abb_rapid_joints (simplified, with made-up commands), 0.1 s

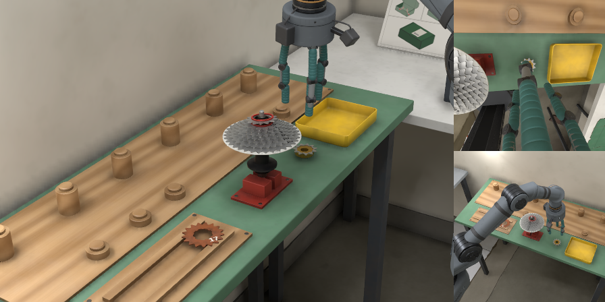R joints 31 0 54 70 -17 60 -88, 614 -333 128, 6 -5 -100, 67 -73 8, 63. Torso joints 865. Base. Camera -37 899 775, 50 -72 -48, -83 -55 -3
MoveAbsJ [30.8,-0.3,54.3,70.2,-17.1,59.6,-88.4], v10, fine, tool0;
g_MoveTo 62.7;
Set_torso [865.2];
Set_base [0.0,0.0,0.0];

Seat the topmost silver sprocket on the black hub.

MoveAbsJ [30.1,-2.4,49.4,69.7,-19.4,68.4,-94.8], v300, fine, tool0;
g_MoveTo 63.7;
Set_base [0.0,0.1,0.0];
